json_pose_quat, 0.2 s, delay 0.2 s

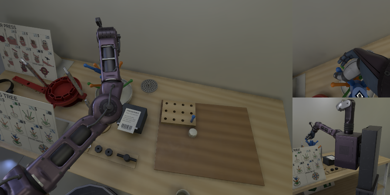R 650 -408 259, 46 63 -62, 37 -77 -51, 27, tips 13 19 105, 20 59 105, 5 60 105, -8 34 52, -18 33 48. Base. Camera 12 -483 747, 56 -9 -83, -22 -97 -5
{"arm": {"position": [0.650, -0.408, 0.259], "rotation": [0.321, -0.894, -0.100, -0.295], "gripper": 0.027, "thumb": [0.013, 0.019, 0.105], "index": [0.020, 0.059, 0.105], "middle": [0.005, 0.060, 0.105], "ring": [-0.008, 0.034, 0.052], "little": [-0.018, 0.033, 0.048]}, "base": [0.000, 0.000, 0.000]}

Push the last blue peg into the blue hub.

{"arm": {"position": [0.623, -0.472, 0.256], "rotation": [0.225, -0.934, -0.078, -0.265], "gripper": 0.026, "thumb": [0.012, 0.020, 0.105], "index": [0.020, 0.058, 0.105], "middle": [0.005, 0.059, 0.105], "ring": [-0.008, 0.034, 0.055], "little": [-0.018, 0.033, 0.050]}}
